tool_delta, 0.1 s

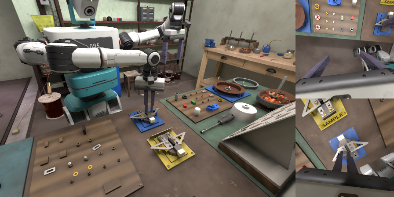R 16 402 557, 1 100 0, -99 0 14, 16. L 154 226 842, 0 100 0, -74 0 -68, 128. Base. Camera 444, 1 52 85, 100 -2 0

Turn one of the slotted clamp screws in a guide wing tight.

R501503500500500445500 L500500500 B500500500
